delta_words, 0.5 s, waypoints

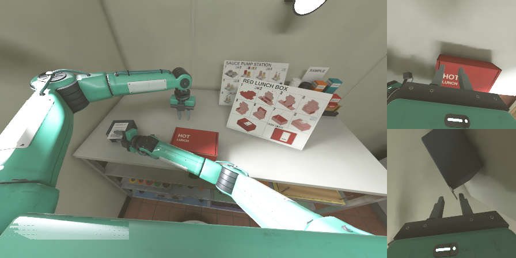R -384 512 417, -91 15 39, 0 93 -36, 38. L -48 456 498, 0 100 -1, 98 -1 -17, 35. Base. Head 3 47. Camera 599, 0 74 67, 100 0 0

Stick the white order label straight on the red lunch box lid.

R down 1 away 1 cw 1 close 38 L left 1 away 1 tipaway 0 B500500500
